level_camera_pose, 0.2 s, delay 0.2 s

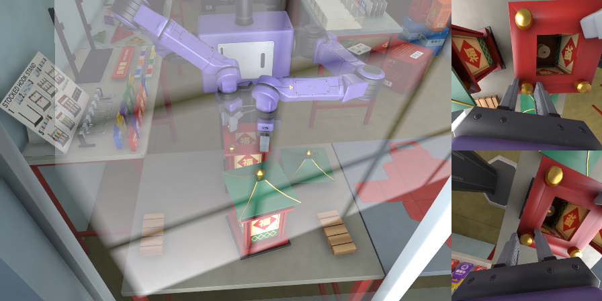R -15 761 923, 0 100 0, 55 0 -83, 33. L 100 762 818, 0 100 0, 16 0 99, 34. Base. Camera 971, -3 69 72, 100 4 0
R496690481500600500555500417033 L525690455500600500516500599034 B500500500

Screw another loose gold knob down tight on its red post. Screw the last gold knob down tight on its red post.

R496690481500600500600500501038 L525691455500600500426501567039
